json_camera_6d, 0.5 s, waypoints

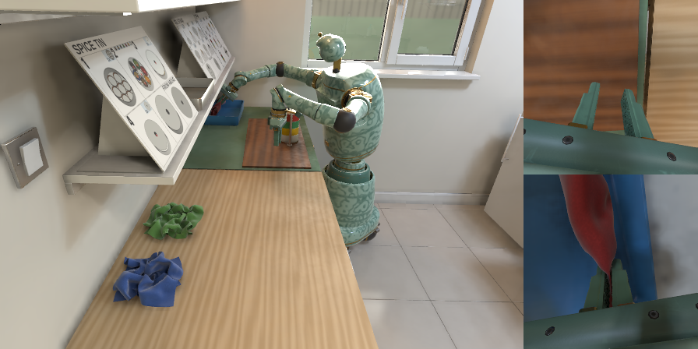R -269 -446 2087, -67 65 36, -74 -62 -27, 6. L 70 -146 1482, -2 88 47, -31 44 -84, 29. Base. Camera 676, 2 -88 -47
{"right": {"position": [-0.269, -0.446, 2.087], "rotation": [-0.052, 0.445, -0.894, -0.738, -0.620, -0.267], "gripper": 0.006}, "left": {"position": [0.070, -0.146, 1.482], "rotation": [0.951, 0.162, -0.262, -0.307, 0.442, -0.843], "gripper": 0.029}, "base": [0.000, 0.000, 0.000]}

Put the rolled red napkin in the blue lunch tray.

{"right": {"position": [-0.276, -0.429, 2.100], "rotation": [-0.053, 0.441, -0.896, -0.750, -0.609, -0.256], "gripper": 0.004}, "left": {"position": [0.070, -0.146, 1.482], "rotation": [0.951, 0.162, -0.262, -0.307, 0.442, -0.843], "gripper": 0.029}, "base": [0.000, 0.000, 0.000]}
